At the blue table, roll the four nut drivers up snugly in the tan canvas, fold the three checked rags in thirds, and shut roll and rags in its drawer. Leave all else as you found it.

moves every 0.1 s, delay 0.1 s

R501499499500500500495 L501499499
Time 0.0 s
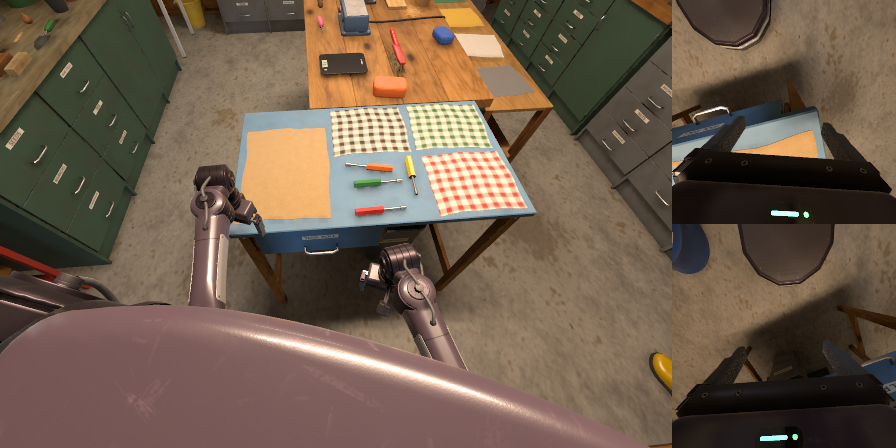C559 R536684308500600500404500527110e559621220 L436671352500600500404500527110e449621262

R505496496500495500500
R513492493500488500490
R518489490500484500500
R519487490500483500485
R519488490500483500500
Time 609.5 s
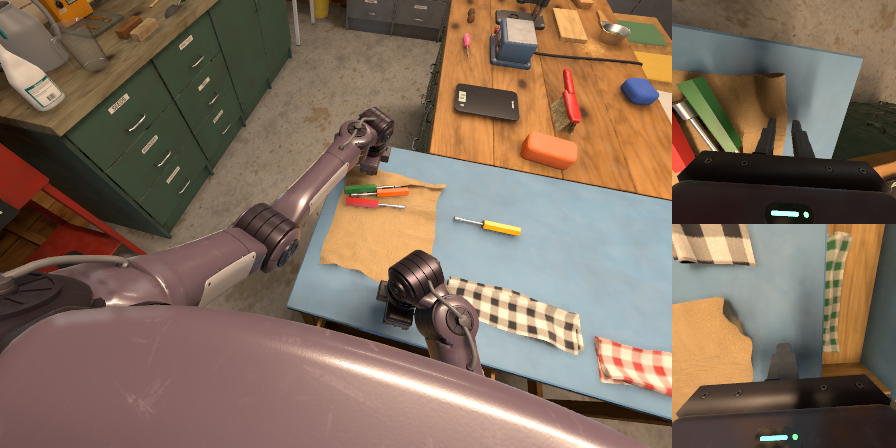C559 R535654290501600503472503404000e554619204 L531654394508595529526470592022e474597304

R497492513502500500500 L498487498497500501500
R495493516502500500500 L497486498497500501500
R495494517502500499500 L496486497497500501496
R495494516502500499500 L496487496496500501500
R495494516502500500500 L496489496496500501491
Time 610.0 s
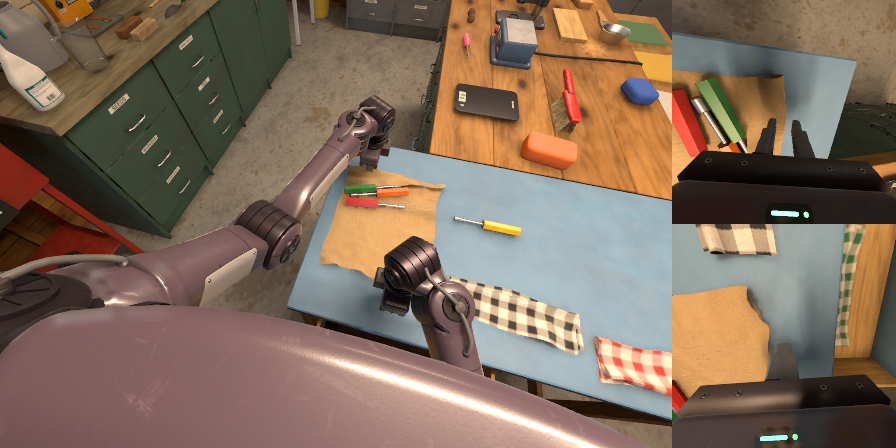C559 R533650298502600507472508404000e554620211 L529648393507597524526475593022e475595305

R495496516 L495492495496500501500
R495498516500500500500 L493494495496500501496
R494500516499500500500 L491497494495500501500
R494501516 L490499494495500501500
R493501516498500501500 L490500493495500502500
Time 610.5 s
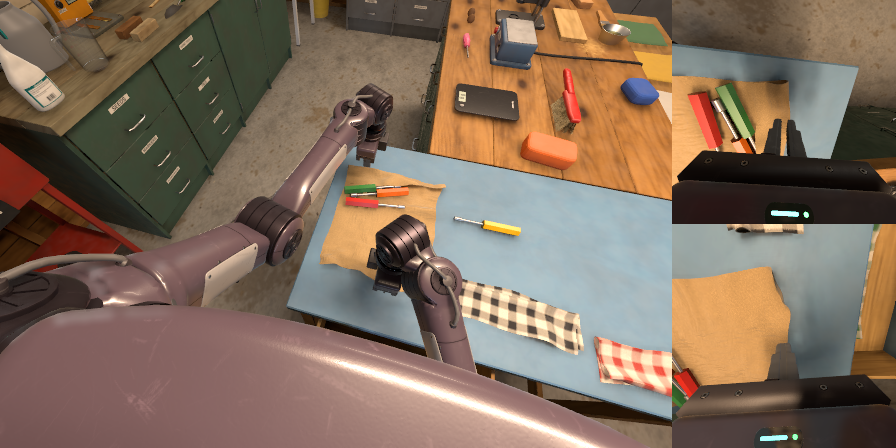C559 R530649307503600508472508404000e552621221 L526645391505599516527484595007e476594306

R493501515498500501500 L490500492495500502493
R494501515498500501500 L490500493495500501500
R494502515 L490501493495500501500
R494504513498500500500 L492503494496500502500
R495506510498500501500e501498515 L494506495496500501500
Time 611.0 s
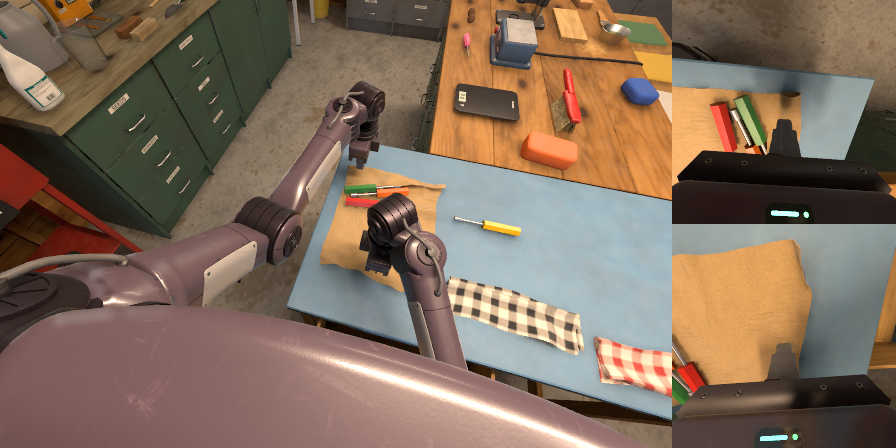C559 R527650316501600504472504404000e548620231 L521645388502600506527494596000e476594306

R497508507498500501500e503499511 L496508495496500501500
R498509504498500500500e502499508 L498509496497500501500
R499505501e500499505 L500506497
Re500499502
hold
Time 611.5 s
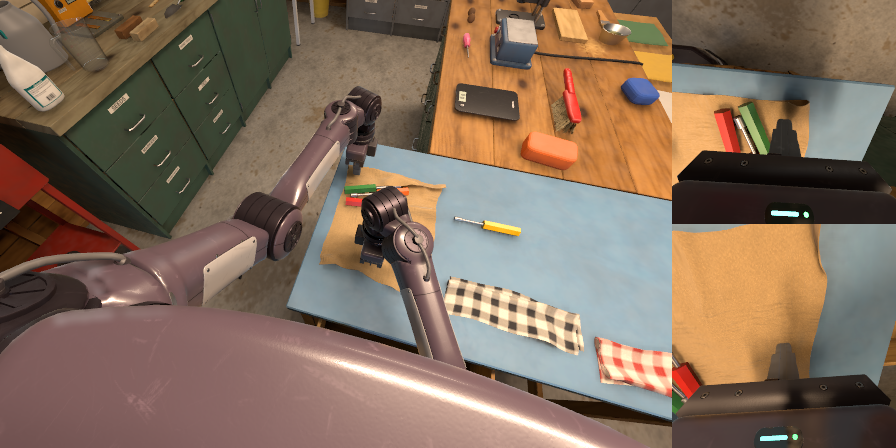C559 R525654320500600500472500404000e549620236 L519650387500600500527500596000e476592307

hold
R500500499
hold
L499500498
R499500500500500501500 L499502495
R498501500 L499505493
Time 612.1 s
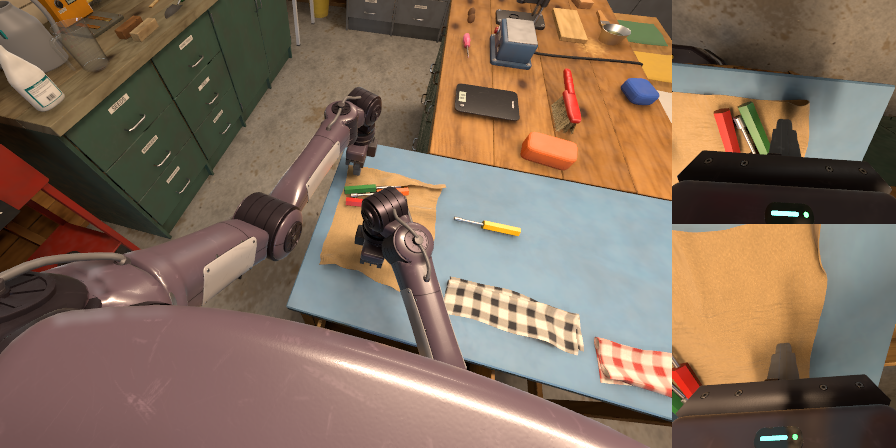C559 R525654320500600500472500404000e549620236 L519650387500600500527500596000e476592307

L499506493
R499502499 L499505496500501500500
R500502500 L500505498
R500502500 L500506498
R500502499 L499506498
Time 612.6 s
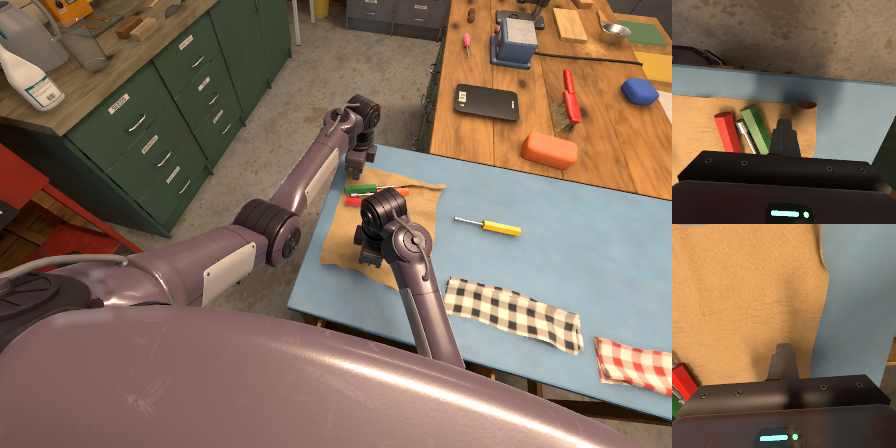C559 R525655321500600500472500404000e549620236 L519653385500600500528500596000e475594305

L499504498
hold
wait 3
R501500499
L501498498
hold
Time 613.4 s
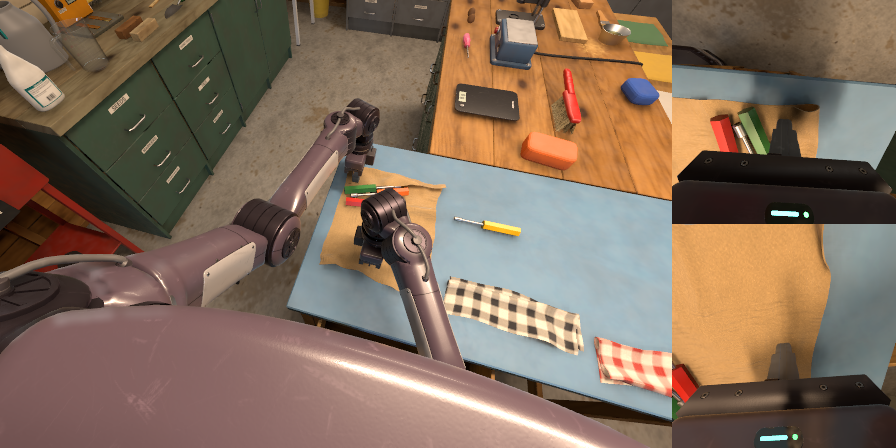C559 R525656321500600500472500404000e549620236 L519655385500600500528500596000e475595305

R500500499 L500499498
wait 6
L500500498
hold
hold
hold
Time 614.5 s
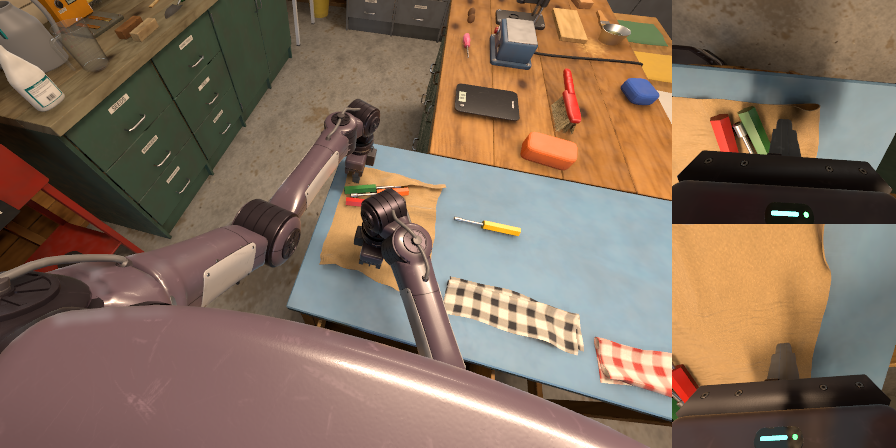C559 R525656321500600500472500404000e549620236 L519656384500600500528500596000e475595305

hold
hold
L500500499
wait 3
R500501499
R500503499
R500505499
